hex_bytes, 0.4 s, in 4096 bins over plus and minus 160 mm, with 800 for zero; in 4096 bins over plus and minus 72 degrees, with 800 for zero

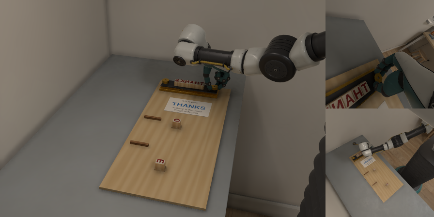R 192 611 1130, 0 100 0, 95 1 32, 18, tips 13 30 124, 24 62 125, 6 63 125, -10 41 57, -21 40 52. Base. Camera 654, 1 53 85, 100 -1 0

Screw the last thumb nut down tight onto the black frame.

7FC7FF804801800827F7D80E7F98097F67EF7F48008008008058167F7800800800800800800
